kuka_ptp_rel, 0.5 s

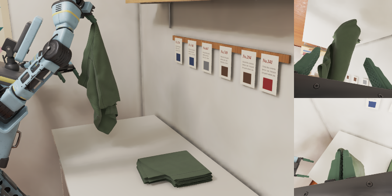R joints 153 17 -58 60 -88 94 17, 513 -66 1519, 62 49 -61, 63 -78 0, 3. L joints 111 79 -63 126 120 -61 -20, 414 225 1168, 31 -72 -63, 92 38 2, 92. Torso joints 439. Base. Camera 148 -1846 1589, 33 91 -26, 94 -35 -3

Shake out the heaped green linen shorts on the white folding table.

R: PTP_REL {A1 1.54, A2 -1.19, A3 -4.59, A4 2.49, A5 -6.28, A6 -0.54, A7 11.21}
R: GRIP(2.1)
L: PTP_REL {A1 -1.97, A2 1.06, A3 0.14, A4 3.21, A5 -1.91, A6 10.29, A7 3.38}
L: GRIP(89.0)
